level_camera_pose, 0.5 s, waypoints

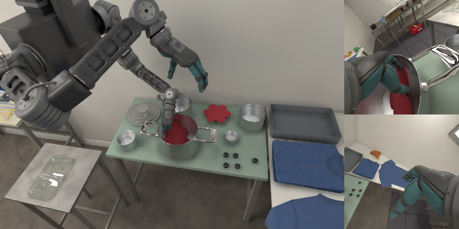R -1 423 563, 0 100 0, 88 0 -48, 96, tips 15 -12 123, 21 106 124, 4 106 125, -13 107 122. L -149 1023 888, -9 100 2, 24 1 97, 35, tips 15 -13 124, 15 -80 125, 6 -45 63, -11 -43 55. Base. Camera 1171, -8 71 70, 99 11 0
R500606391500600500588500452096t500500500i500500500m500500500r500500500 L463756472491600502524501597035t500500500i500500500m500500500r500500500 B500500500

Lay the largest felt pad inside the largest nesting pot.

L463766472491600502524501597020t501484498i502516498
